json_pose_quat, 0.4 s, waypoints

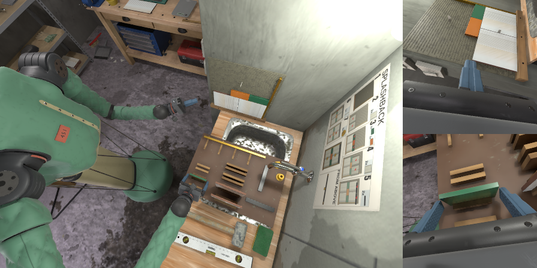R 622 -238 47, 36 65 -67, 88 -48 0, 108. L 675 175 192, 99 10 12, 12 1 -99, 0. Base. Camera 735 -379 1053, -5 38 -93, 99 -12 -10
{"right": {"position": [0.622, -0.238, 0.047], "rotation": [0.207, -0.786, -0.465, -0.351], "gripper": 0.108}, "left": {"position": [0.675, 0.175, 0.192], "rotation": [0.557, -0.493, 0.443, -0.501], "gripper": 0.000}, "base": [0.000, 0.000, 0.000]}

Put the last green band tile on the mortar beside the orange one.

{"right": {"position": [0.622, -0.237, 0.044], "rotation": [0.206, -0.786, -0.464, -0.352]}, "left": {"position": [0.674, 0.175, 0.193], "rotation": [0.559, -0.490, 0.441, -0.502]}, "base": [0.000, 0.000, 0.001]}
